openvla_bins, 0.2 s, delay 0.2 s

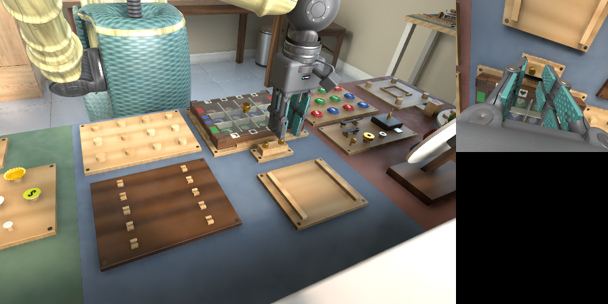R 120 -57 608, -7 79 61, -91 21 -37, 26. Camera 381, 7 -79 -61

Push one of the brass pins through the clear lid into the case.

127 134 133 128 128 128 59
